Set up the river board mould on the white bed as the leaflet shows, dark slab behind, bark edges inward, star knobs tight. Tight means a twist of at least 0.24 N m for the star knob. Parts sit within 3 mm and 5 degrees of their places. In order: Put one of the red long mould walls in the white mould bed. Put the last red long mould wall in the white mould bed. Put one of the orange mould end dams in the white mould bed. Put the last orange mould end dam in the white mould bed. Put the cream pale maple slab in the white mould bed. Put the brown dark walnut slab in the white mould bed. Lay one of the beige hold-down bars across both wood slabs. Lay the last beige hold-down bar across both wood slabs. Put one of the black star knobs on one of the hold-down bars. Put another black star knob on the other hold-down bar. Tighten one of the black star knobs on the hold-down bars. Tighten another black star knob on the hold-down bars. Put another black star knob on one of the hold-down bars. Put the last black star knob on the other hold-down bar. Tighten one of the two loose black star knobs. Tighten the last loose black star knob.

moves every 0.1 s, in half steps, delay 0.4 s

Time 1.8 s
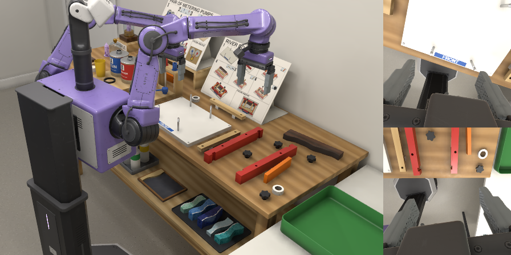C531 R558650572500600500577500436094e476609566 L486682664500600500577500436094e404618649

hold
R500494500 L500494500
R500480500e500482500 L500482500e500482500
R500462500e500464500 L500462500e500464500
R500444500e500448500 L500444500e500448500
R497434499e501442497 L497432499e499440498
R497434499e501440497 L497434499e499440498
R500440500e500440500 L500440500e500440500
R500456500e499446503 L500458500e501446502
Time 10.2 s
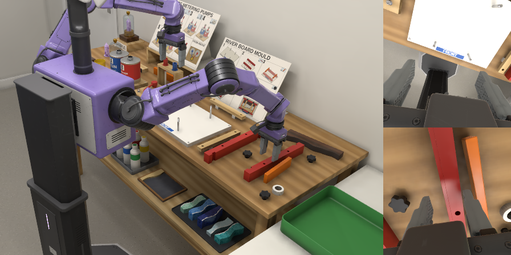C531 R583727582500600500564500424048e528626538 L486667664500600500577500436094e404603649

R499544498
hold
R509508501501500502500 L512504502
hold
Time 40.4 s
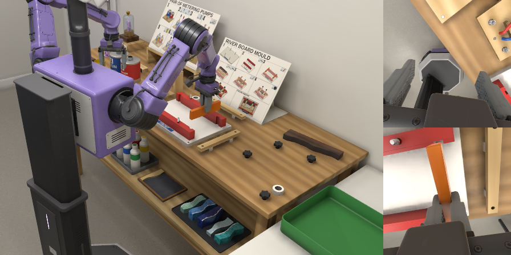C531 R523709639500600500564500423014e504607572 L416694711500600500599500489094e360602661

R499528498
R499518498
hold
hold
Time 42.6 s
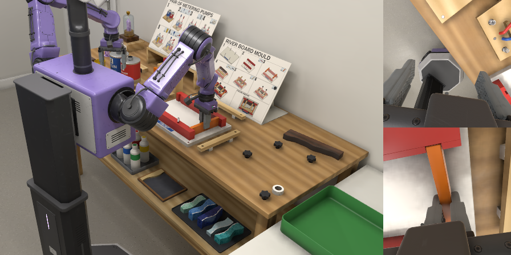C531 R523729639500600500564500423014e508616581 L416694711500600500599500489094e360601661

L500500500500500500460
L500500500500500500483
hold
R502496499 L499498503500498500500
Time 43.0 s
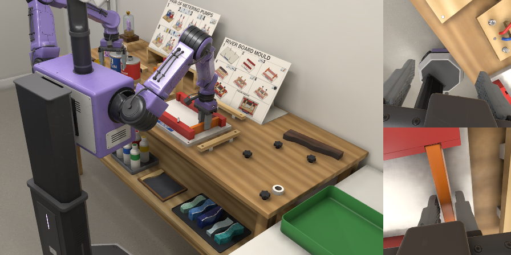C531 R523729639500600500564500423026e508615581 L416694711500600500599500489086e360601661

R506470493500502500500 L496488517500488500500
R510440483500504500500 L494476535500474500500
R522404464500508500500 L488458562500452500500e519500505
R535378444500510500500 L486446584500436500500e531502511
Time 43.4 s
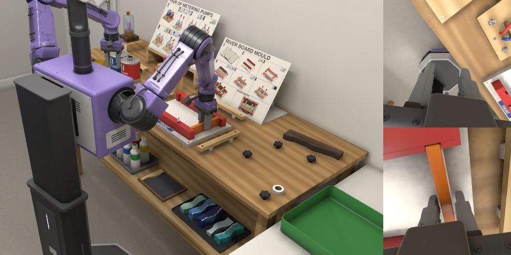C531 R523729639500600500564500423026e508615581 L416694711500600500599500489038e360602661

R547364423500514500500 L483438597500426500500e539506514
R563360403497518499500 L484436594500426500500e543508519
R560362398498518501500 L492444577502436499500
R561364400498518501500e476462380 L490458563502450499500
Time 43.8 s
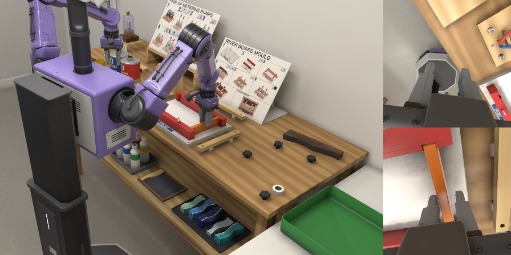C531 R524722638500600500563500422028e507612576 L416692715500600500600500499038e361601661

R558366403498518501500e475472387 L490476543
R553374405498518501500e500496378 L491488525500484500500
R547392417498516501500e551542365 L498494510
R540416431498512501500e578572373
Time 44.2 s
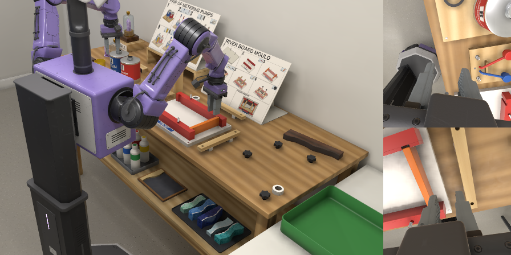C531 R532702625500600501557500418026e505603559 L413682729500600500593500537038e367602664

R532448453e570568411
R522472475497506499500e541544454
hold
hold
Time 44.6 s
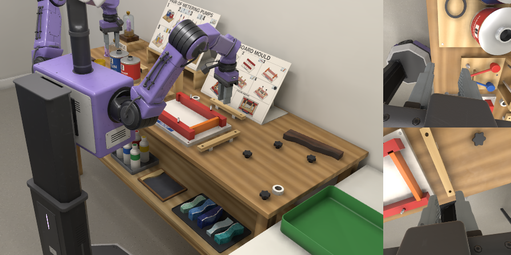C531 R540682611500600501549501413026e504601540 L412680735500600500587500549038e369603665

hold
R501500497500500500500
hold
hold
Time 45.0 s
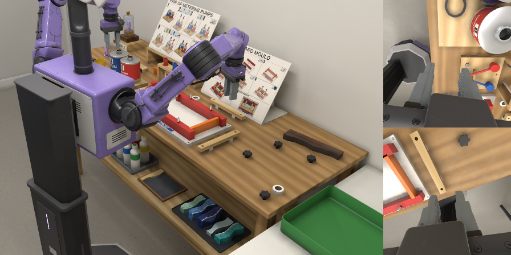C531 R544676606500600500546500411026e513609528 L412679734500600500587500549038e370603665

hold
B500500505
B499500515
B497500528
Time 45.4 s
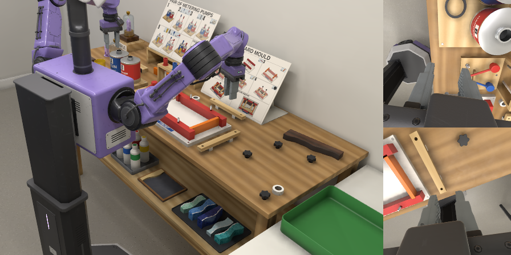C531 R544675606500600500546500411026e513609528 L412679734500600500587500549038e370603665

R497498503 L496500500 B496500540
B496500550
B496500559
L496500502 B495500567
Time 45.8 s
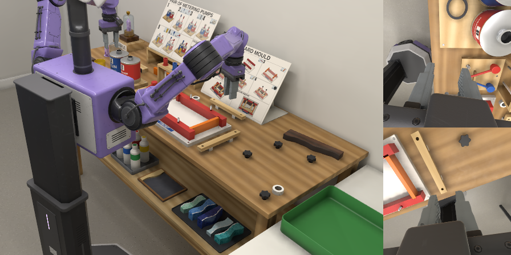C531 R543675608500600500547500412026e514609530 L410679734500600500586500550038e368603665

B494500573
R498500501 B493500578
L497498497 B493500582
B493500584
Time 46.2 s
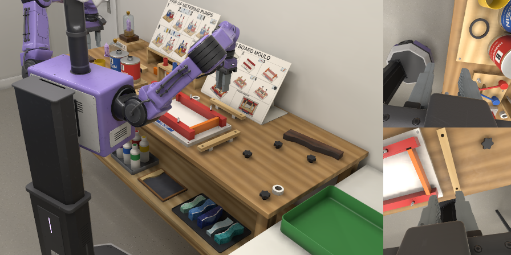C531 R536675624500600500559500419026e517609543 L386679732500600500579500561038e355603657

B493500584
B493500582
B493500579
B494500573
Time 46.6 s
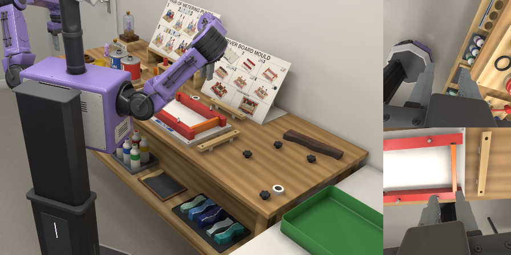C531 R519675649500600500575500434026e519609566 L350679721500600500564500577038e336603641

B494500566
R502500499 B495500558
L503500501 B496500549
R504500498 B497500539
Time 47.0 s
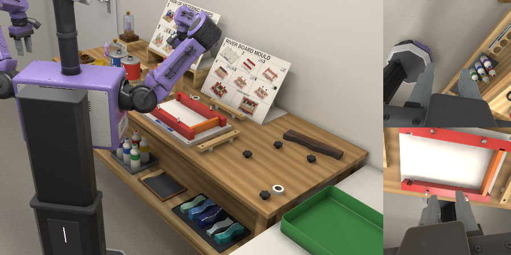C531 R496675671500600500588500453026e515609590 L315679701500600500544500590038e319603620

L503500503 B497500527
L503500503 B498500515
R506500498 L505500502 B502500505
B512500501
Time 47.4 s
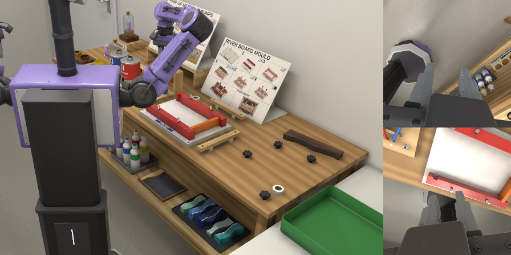C531 R477675683500600500595500469026e509609606 L292679682500600500528500596038e311603603

B526500502
L499504509 B540500503
B551500504
B559500505
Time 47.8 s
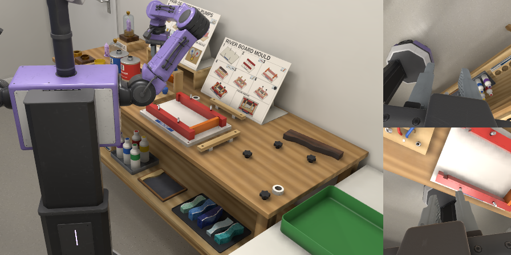C531 R470675685500600500597500474026e507609611 L286679675500600500523500597038e309603597

B564500507
R500500500 L500498500 B564500507
B559500507
B552500507
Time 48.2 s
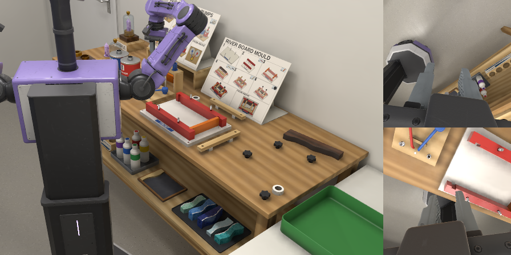C531 R467675700500600500597500475026e504609626 L283679688500600500522500598038e307603611

B541500506
B528500504
B513500501
B503500497
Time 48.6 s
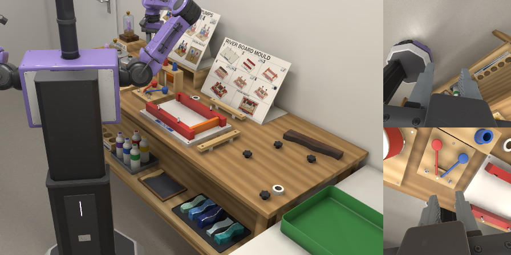C531 R460676728500600500597500477026e499609654 L277679712500600500520500598038e302603634

B499500490
B499500482
B500500473
B500500464
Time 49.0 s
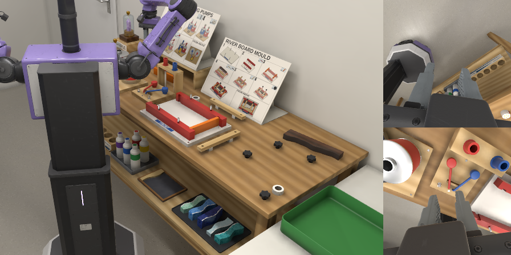C531 R456676742500600499598500478026e496609667 L273680724500600499519500598038e299603646

R503502501 L503500503 B500500456
L504498500 B500500449
B500500442
B500500436
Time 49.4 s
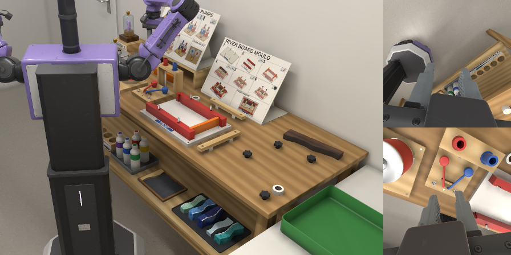C531 R462675737500600500596500473026e499609662 L279679728500600500523500597038e301603650

R503500501 B500500431
B500500426
B500500421
L502498499 B500500417
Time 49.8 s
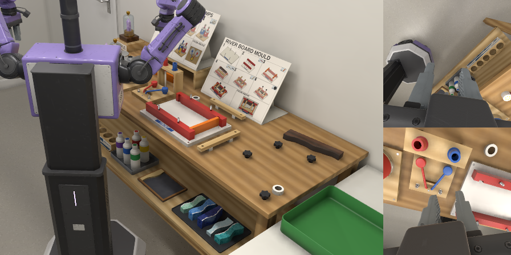C531 R480675726500600500592500460026e505609647 L296679743500600500537500593038e307603663

Re506506498 B500500415
R501500497 B500500413
B500500412
B500500412
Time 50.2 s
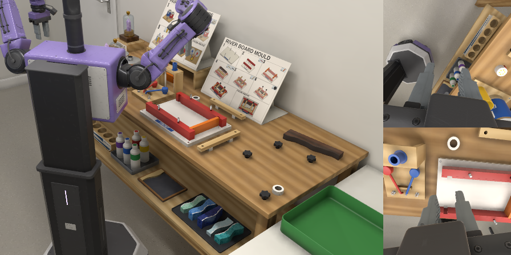C531 R502675707500600500581500442026e509609624 L326679762500600500555500583038e320603681

B500500413
B500500414
L499500498 B500500416
B500500420
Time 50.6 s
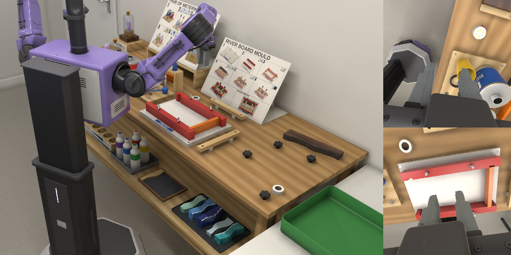C531 R521675678500600500565500424026e509610595 L365679775500600500574500567038e339603697

B500500424
B500500429
B500500434
B500500440
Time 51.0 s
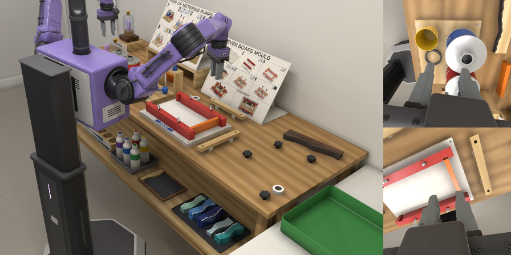C531 R533675645500600500544500410026e501610568 L405679777500600500588500547038e361603709

R499500503 L498500501 B500500447
B500500454
B500500462
R499498503 L496500502 B500500470
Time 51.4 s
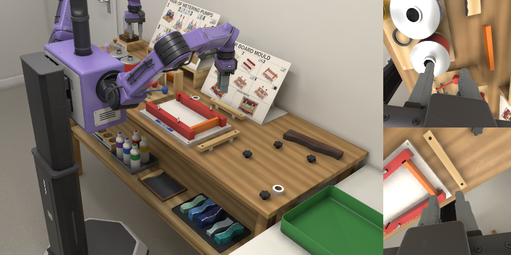C531 R537675616500600500524500403026e490610547 L439679772500600500596500528038e381603714

B500500478
R499498503 B500500486
R499500503 L497500503
hold
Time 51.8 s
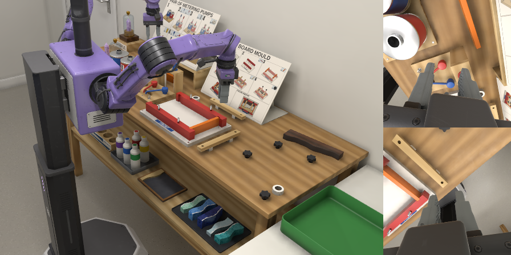C531 R536675597500600500511500401026e480610535 L460679764500600500599500514038e395603715

hold
L498500501
R500500500
hold
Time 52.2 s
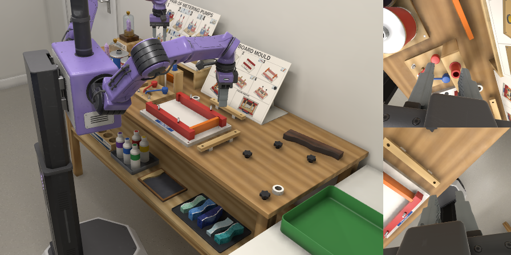C531 R535675591500600500506500400026e476610532 L466679761500600500600500510038e400603715

hold
hold
L499520513501490497500
L497544529500480496500
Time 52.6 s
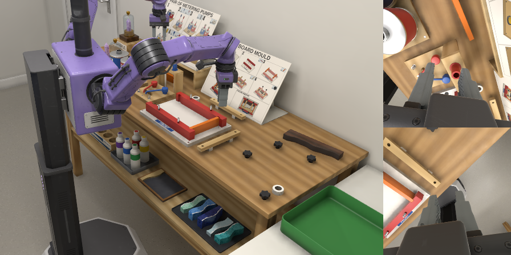C531 R535675591500600500506500400026e476610532 L466679762500600500600500510038e399603715

L496578552501464493500
L496604571502450490500
L495624585503440488500
L494634592505434487500
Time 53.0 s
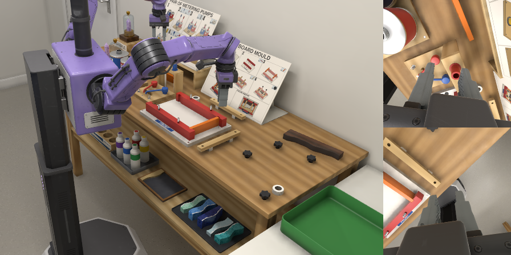C531 R535675591500600500507500400026e476610532 L466680763501600500599499512038e399603715

L494632592508434488500e540560548
L494626587509438490500
L492604573509448490500
L494582557508460492500
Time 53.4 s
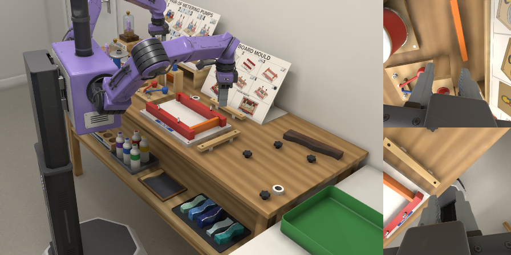C531 R535675591500600500507500400026e476610532 L466695773505600501593495536038e403608720

L496550537
L498526520
hold
L499504503502498499500
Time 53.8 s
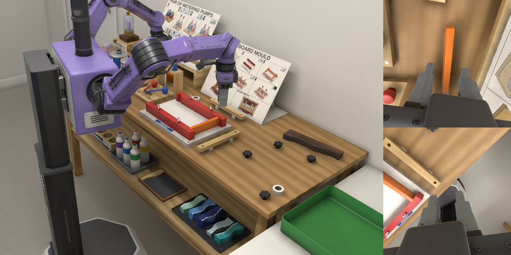C531 R535675591500600500507500400026e476610532 L465714785509599507577489563038e410617727

L500500500
hold
L500504500
L501528497500498500500
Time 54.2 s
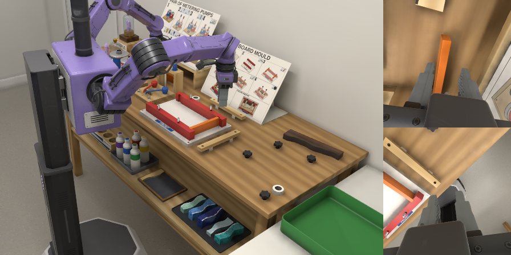C531 R535675591500600500507500400026e476610532 L464719789510599509572487568038e412621729

L501556497
L501570497
L500570500
L500558500
L500544500
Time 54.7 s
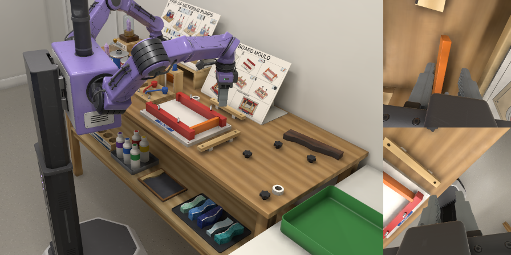C531 R535675591500600500506500400026e476610532 L464720789510599510571486569038e412621729

L499528498
hold
L500506500
hold
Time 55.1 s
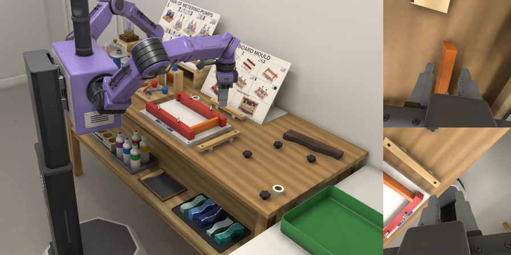C531 R535675591500600500507500400026e476610532 L464731789509599509571487569038e415626731

hold
hold
L500500500500500500461
hold
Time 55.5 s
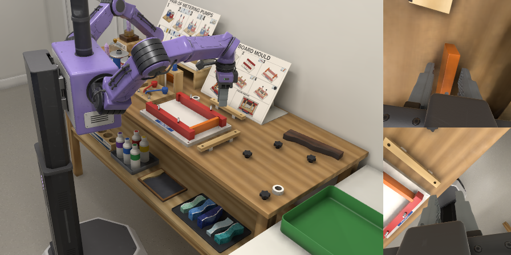C531 R535675591500600500506500400026e476610532 L464733789510599510571486569038e416628732

hold
hold
L500496500
L500470500
L500436500
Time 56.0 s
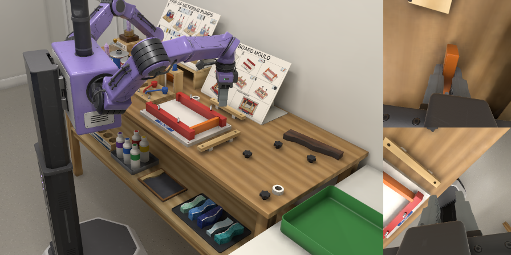C531 R535675591500600500506500400026e476610532 L464733789510599510571486569014e416628732

L501394497
L500362496e463434470
L502340488500502500500e457428462
L501332478500504500500
L504334455498512501500
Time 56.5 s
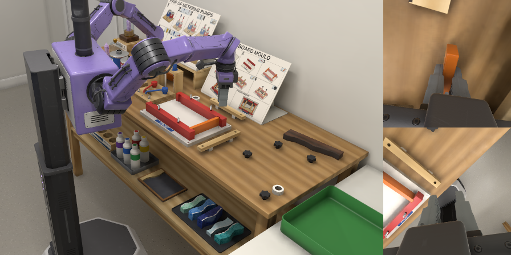C531 R535675591500600500506500400026e476610532 L465730789510599510571486569014e415627731

L509342431498518501500
L515360398497528503500
L520382374497536503500
L525412350498544505500e458442429
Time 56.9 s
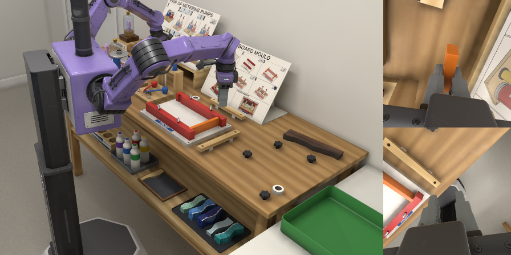C531 R535675591500600500506500400026e476610532 L465709787510599510572486568014e410616726

L530438337496550506500
L533466329496556506500
L536484326496562506500
L539504322496566506500
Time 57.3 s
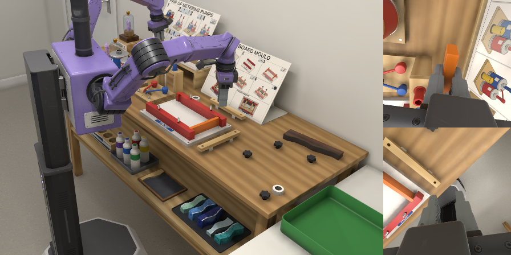C531 R535675591500600500506500400026e476610532 L467686775511599508579486559014e404605715

L541518323496570506500e499486468
L545534326499574507500e515494478
L547546332499578507500
L551558336499582507500
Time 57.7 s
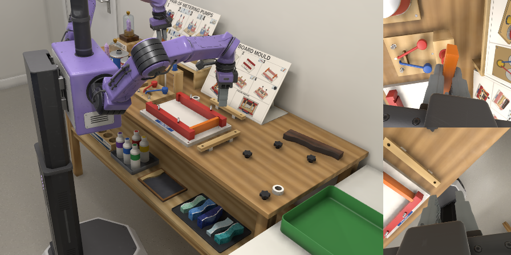C531 R535675591500600500506500400026e476610532 L472679750510599505593489536014e399598705

L556568343499586507500
L562582351499590507500
L565596363501592506500
L566610385501588506500e607554502
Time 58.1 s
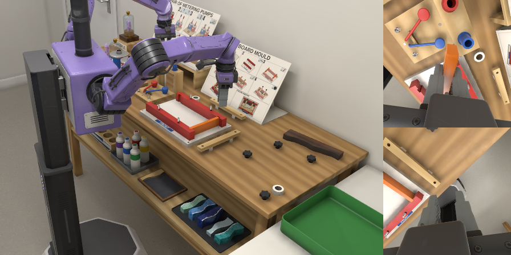C531 R535675591500600500506500400026e476610532 L478683724507600501600493499014e400596701

L561618408502582504500e606564504
L547612436502562504500e592562506
L533596460500542500500e569552503
L517564479500524500500
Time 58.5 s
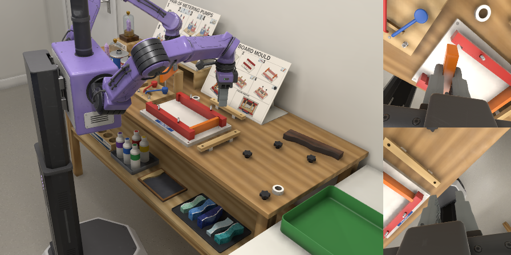C531 R535675591500600500506500400026e476610532 L487694702503600499590497456014e412599699

hold
hold
hold
hold
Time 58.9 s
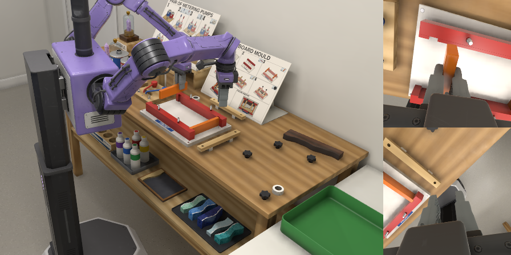C531 R535675591500600500507500400026e476610532 L495710690500600500568500427014e426608699

hold
B498500500
B494500500
B491500500
